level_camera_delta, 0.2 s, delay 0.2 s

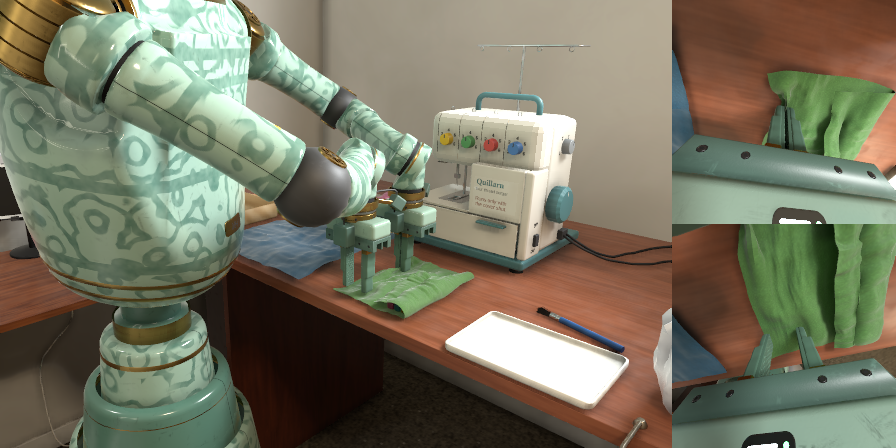R 40 396 895, 1 100 -1, 71 -2 -70, 34. L 132 403 996, 0 100 0, 72 0 -70, 2. Base. Camera 416, 0 31 95, 100 0 0

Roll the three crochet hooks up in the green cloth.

R500504500 L500502501500500500502
